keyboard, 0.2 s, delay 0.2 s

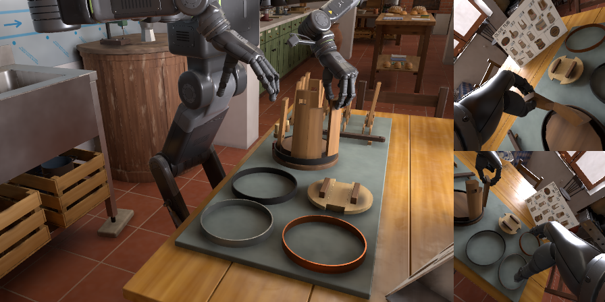R 38 222 809, 0 100 1, 98 0 -21, 96, tips 15 -12 123, 21 106 124, 4 106 125, -13 107 122, -28 104 102. L 293 309 998, 2 100 -3, -59 3 81, 9, tips 16 -35 124, 24 -58 125, 6 -59 125, -10 -43 56, -22 -42 51. Base. Camera 1315, -1 41 91, 100 2 0

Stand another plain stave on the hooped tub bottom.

L> a2 f2 w3 q1 x9
